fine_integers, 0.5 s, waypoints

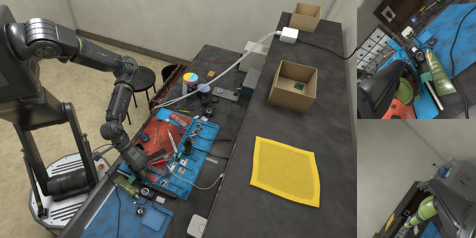R 533 -107 1246, 11 99 0, 99 -11 0, 96, tips 15 -12 123, 21 106 124, 4 106 125, -13 107 122, -28 104 102. L 334 399 763, 0 -1 -100, -79 -62 0, 0, tips 17 -35 106, 19 -54 108, 6 -44 64, -10 -41 58, -22 -41 52. Camera 783 390 1578, -62 25 -74, 34 94 3
53346,-10745,124613,-12848,-11518,-12877,9600,1494,-1201,12307,2112,10563,12425,394,10631,12533,-1255,10666,12163,-2814,10435,10223,33445,39946,76292,28213,-13707,93,0,1739,-3455,10634,1935,-5376,10803,639,-4411,6436,-1024,-4119,5795,-2172,-4095,5236

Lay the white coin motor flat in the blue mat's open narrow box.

53369,-10754,124614,-12838,-11522,-12888,9600,1492,-1200,12307,2112,10562,12425,393,10631,12533,-1256,10666,12164,-2815,10434,10224,33838,40347,78892,28223,-13720,84,14,1743,-3654,10535,1945,-5072,10702,639,-4428,6734,-995,-4162,5956,-2064,-4015,5437
